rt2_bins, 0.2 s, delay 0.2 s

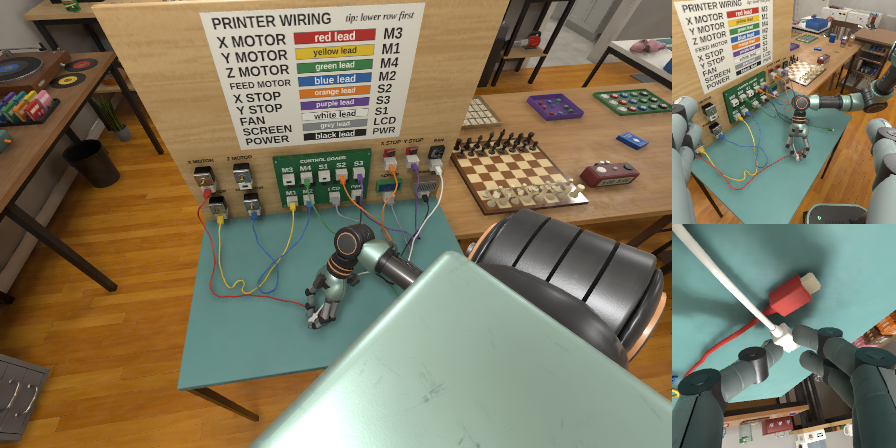R 351 -198 31, 0 58 -81, -97 21 15, 9, tips 0 -9 144, 12 14 146, -12 20 147. L 431 127 554, 0 -96 -29, -100 0 0, 126, tips 0 75 145, 12 -74 147, -12 -74 147. Base. Camera 108 -52 746, 45 -42 -78, -68 -73 0

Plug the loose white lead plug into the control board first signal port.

0 127 131 123 128 128 128 255 128 128 128 128 128 128 128 128 128 128 128 128 128 128 128 0 128 128 128 128 128 128 128 128 128 128 128 128
